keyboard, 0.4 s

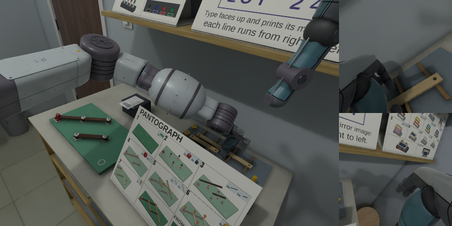R 192 87 174, 0 100 -1, 100 0 7, 119, tips 21 -14 152, 30 130 154, 6 130 155. L 289 579 553, 0 100 0, -69 -1 -72, 18, tips 24 -31 133, 26 -85 136, 9 -55 93. Base. Camera 609, 3 58 81, 100 -6 0

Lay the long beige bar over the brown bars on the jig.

L> f11
